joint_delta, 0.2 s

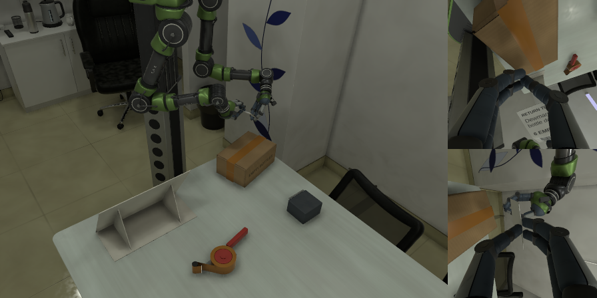R joints -13 -33 137 20 -88 -51, 308 -29 1115, 37 83 -42, 16 39 91, 0, tips 0 -7 145, 12 6 146, -12 5 146. L joints 7 -13 105 66 -86 128, 357 81 1007, -24 -55 -80, 60 -73 32, 0, tips 0 5 145, 12 -3 146, -12 -4 146. Torso joints 819. Base. Camera 681 -1576 2131, -22 75 -62, 95 30 2

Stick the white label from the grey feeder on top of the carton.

R497508496499496504500t500506498i500493497m500492496 L502506493500498500500t500498500i500502500m500501500 B480489513
